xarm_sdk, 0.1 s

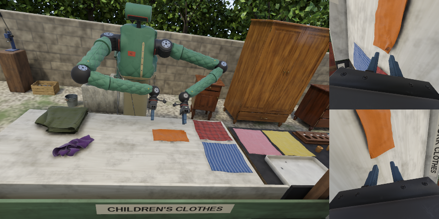R 606 157 894, 62 -1 -79, 79 -2 62, 34. L 599 407 869, 72 0 -70, -70 -2 -72, 29. Base. Camera 1653 66 1565, -86 14 -48, 9 99 12
right.set_servo_cartesian([606.3, 157.4, 893.8, 141.8, -0.4, 88.7])
right.set_gripper_position(260)
left.set_servo_cartesian([599.1, 407.1, 869.2, -134.1, -0.6, -89.4])
left.set_gripper_position(221)
base.move(0.0, 0.0, 0.0)

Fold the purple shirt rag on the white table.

right.set_servo_cartesian([618.6, 121.0, 915.9, 149.9, -1.1, 87.9])
left.set_servo_cartesian([605.0, 398.7, 885.9, -139.4, -1.3, -88.3])
